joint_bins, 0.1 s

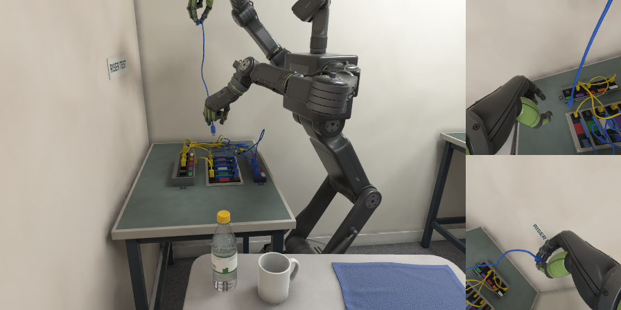R joints 142 22 -90 80 93 -92 48, 477 -80 617, 20 -10 -97, 97 12 19, 4, tips 16 37 124, 24 56 125, 7 56 125, -10 43 56, -22 42 51. L joints 89 52 -80 124 -116 70 -98, 466 109 278, 0 -34 -94, -100 0 0, 16, tips 15 -25 124, 15 -69 125, 6 -43 74, -10 -41 66, -21 -39 59. Torso joints 456. Base. Camera 695 1153 553, -25 -90 -35, -96 27 -1

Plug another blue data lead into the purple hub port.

128 128 128 128 128 128 128 0 128 128 128 128 128 128 128 128 128 128 128 128 128 128 128 128 128 128 128 128 128 128 42 128 128 128 128 128 128 128 128 128 128 128 128 128 128 128 128 128 128 128
